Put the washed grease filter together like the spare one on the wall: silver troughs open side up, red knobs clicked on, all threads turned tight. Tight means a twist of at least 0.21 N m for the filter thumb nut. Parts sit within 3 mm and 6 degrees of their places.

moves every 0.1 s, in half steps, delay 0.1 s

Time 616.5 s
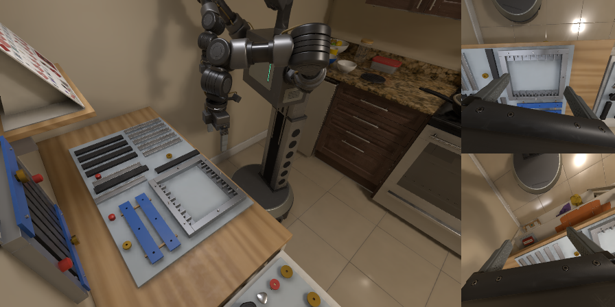C541 R479627523500600500543500410110e468522576 L493625415500600500543500410110e553541408

hold
B501500503
B503500512
B506500526
L502500496 B510500539
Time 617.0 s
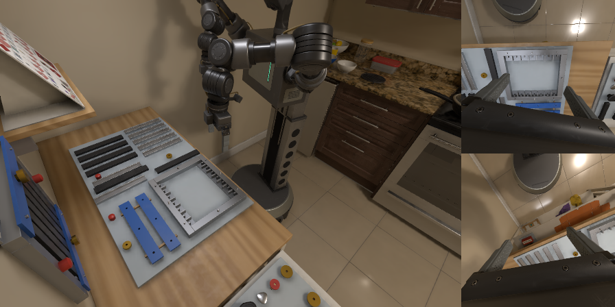C541 R479627521500600500545500411110e467522574 L495624413500600500545500411110e555541407

R501500494 L503502495 B513501551
B515501561
B517501569
L503500499 B518501573
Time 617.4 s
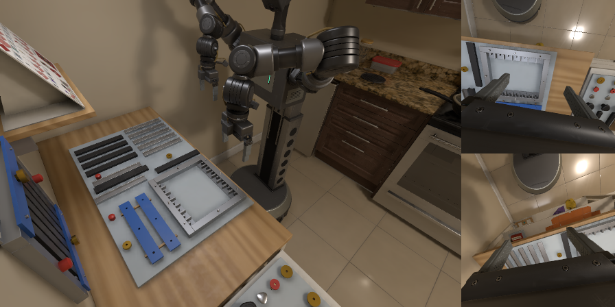C541 R480627504500600500558500419110e460522557 L512625400500600500558500419110e570541404

B519501578
B520502581
B520502580
L503500499 B519502577
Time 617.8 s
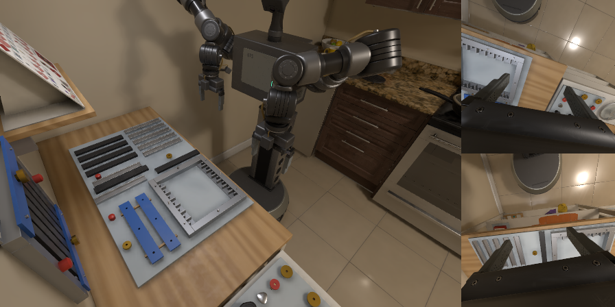C541 R485627480500600500575500434110e454522528 L541624386500600500575500434110e596541403

B518501570
B517501565
L498498504 B514501557
L496498503 B511501548
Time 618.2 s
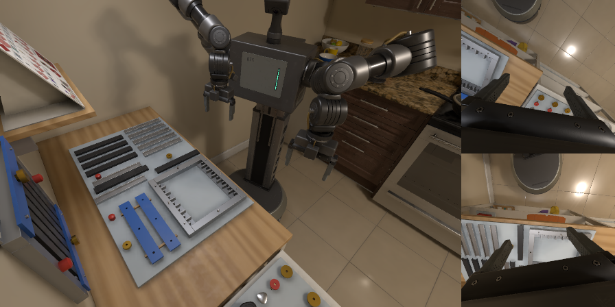C541 R495627460500600500587500450110e455522499 L568625379500600500587500450110e619541406

B509501535
B506500522
L496498503 B502500510
R495500504 L493498501
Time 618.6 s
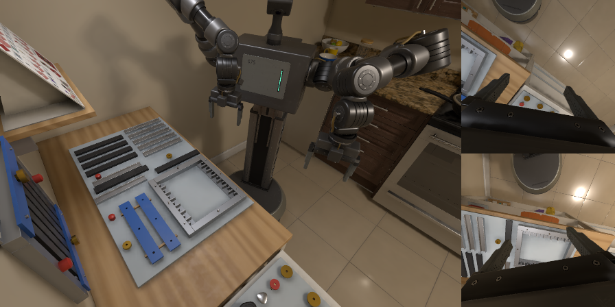C541 R501627451500600500591500458110e457522485 L581625377500600500591500458110e631541411

hold
hold
hold
hold
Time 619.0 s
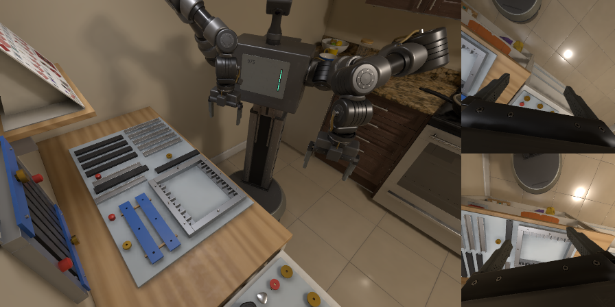C541 R500627452500600500591500458110e457522485 L580624378500600500591500458110e631541411

R488506493500514500460
R469512490501532498460
R449522481503554499460
R433528473504572497460
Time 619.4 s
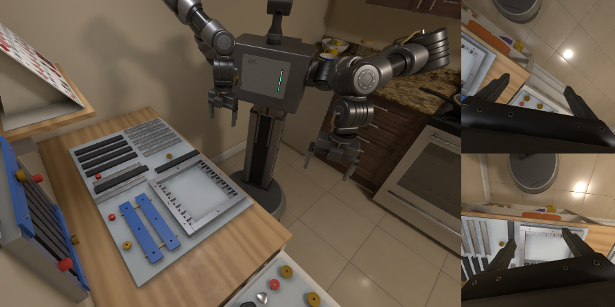C541 R497629451501600500584500446086e455524484 L580624378500600500591500458110e631541411

R422534467504584497460e447536497
R419536465502588496460
R417536464501590498460
R417536464499592497465e426564503
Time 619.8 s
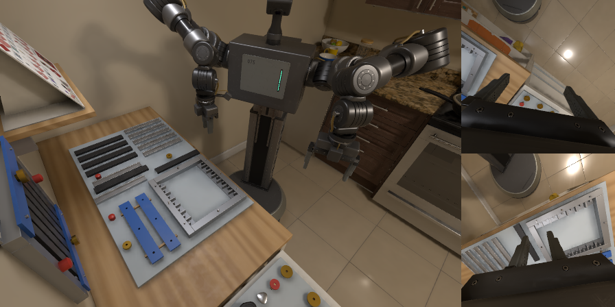C541 R481636444504600502540500408028e445531483 L580625378500600500591500458110e631541411

R417536464500592496500
R417536464500590496500
R415536463499590497500e442560510
R417536464496592498500e444564511
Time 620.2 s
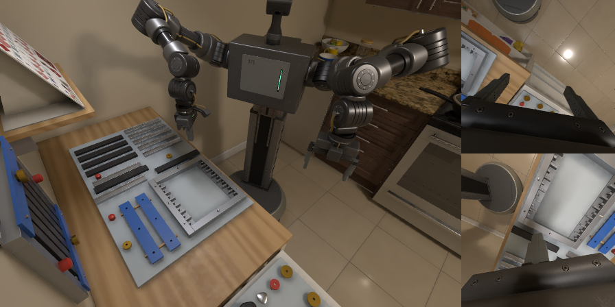C541 R466642437507600500484501401000e431543484 L580624378500600500591500458110e631541411

R415536463496592498500
R416534461496590498500
R414536461496592498500
R416536461494592499500
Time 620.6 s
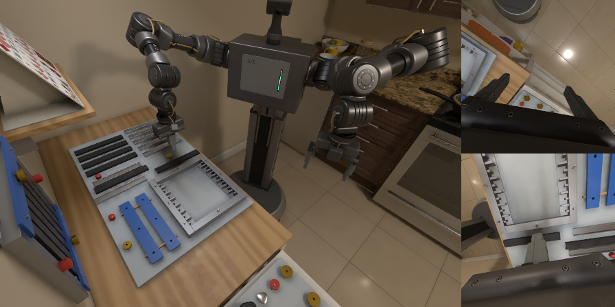C541 R447651428506600493422500437000e421555486 L580624378500600500591500458110e631541411

R415536463494590499500
R414536462496592500500
R414536462496592500500
R414536462495592502500
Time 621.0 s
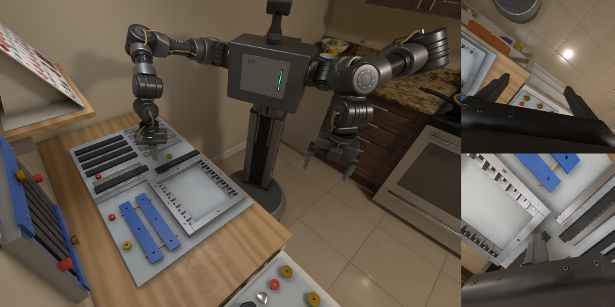C541 R429658421501599488400501496000e417565486 L580624378500600500591500458110e631541411

R414538462494592503500
R415544463495588504500e518544467
R424556468495580504500
R439562474496566503500
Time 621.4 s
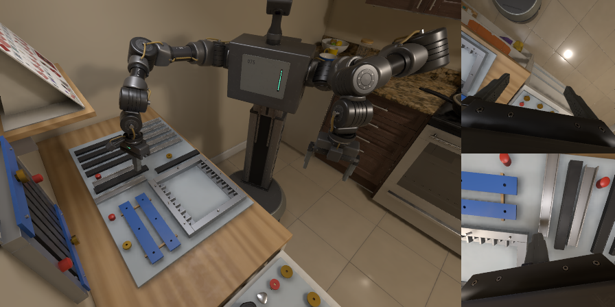C541 R412667414491599487418500557000e418575481 L580624378500600500591500458110e631541411

R463558484498542504500
R484548491499520502500
R497526496
R501508498
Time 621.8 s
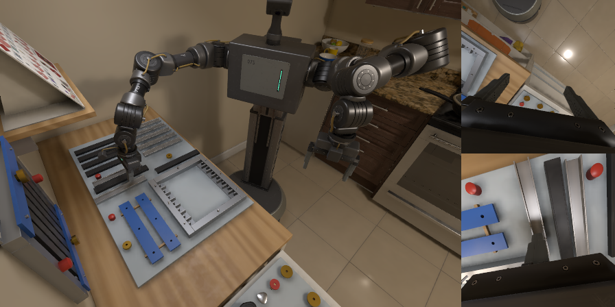C541 R405678411487599489436500576000e422585475 L580625378500600500591500458110e631541411

hold
hold
hold
R500510500
R501520503
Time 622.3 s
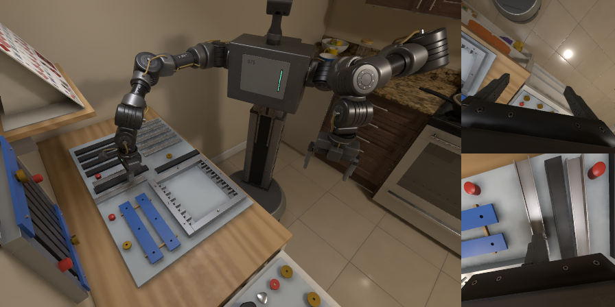C541 R405678411487599489435500576000e423586475 L580624378500600500591500458110e631541411

R500526504
R499522502
R500516500
R501510498499500502510
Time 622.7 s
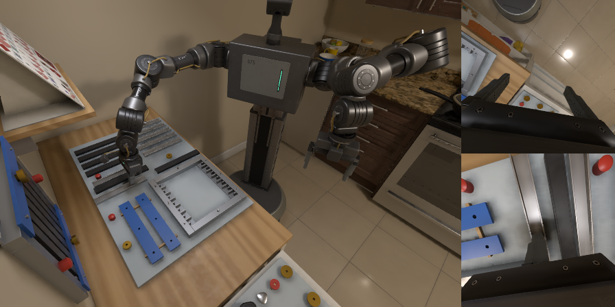C541 R405683411487599489435500576000e423589475 L580624378500600500591500458110e631541411

R500504500499500502509
R500502500500500500500
hold
R500496500
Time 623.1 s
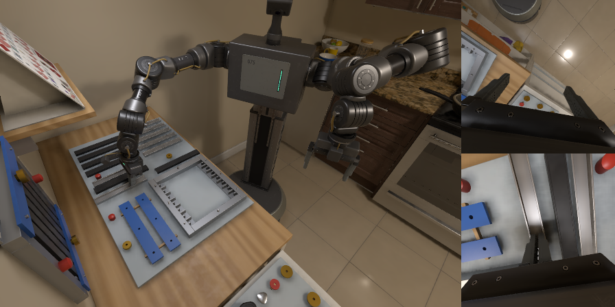C541 R405684411486598489435500576005e423590475 L580624378500600500591500458110e631541411

R500480500
R503460499
R517442498
R537436495
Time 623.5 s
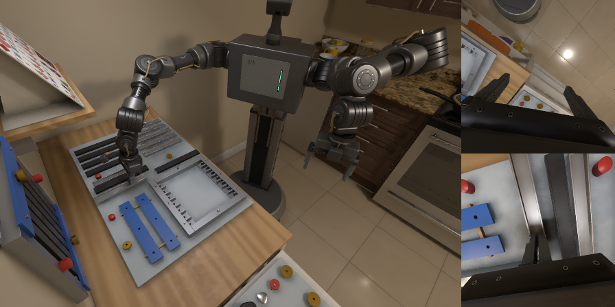C541 R405682411487598489435500576004e422588475 L580625378500600500591500458110e631541411

R567446486
R594462478502500501500
R609480475
R615492473502500501500
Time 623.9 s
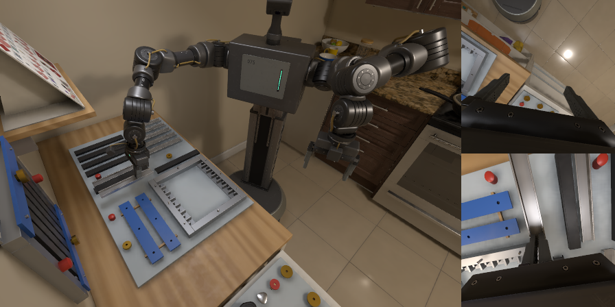C541 R417670409486598489435500576004e425580473 L580624378500600500591500458110e631541411

R616498474502500501500e556492455
R618500475502500501500
R616498474502500501500
R618500475502500501500
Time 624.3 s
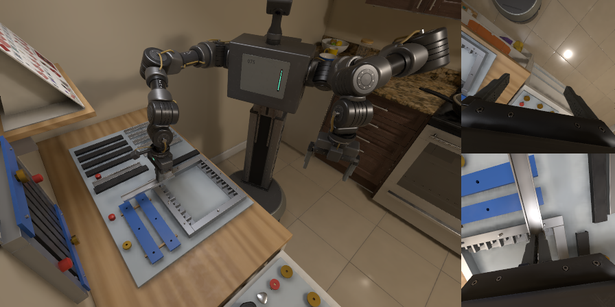C541 R437669404486598490435498576004e435579465 L580624378500600500591500458110e631541411

R617500472
R619500473502500501500e591490458
R616500474e602490458
R616498474501500503500
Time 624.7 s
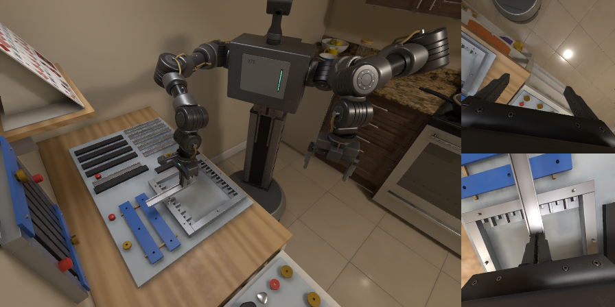C541 R464669398485599491435497576004e452579456 L580625378500600500591500458110e631541411

R616502474
R615506476502498501500
R603516478
R583524481
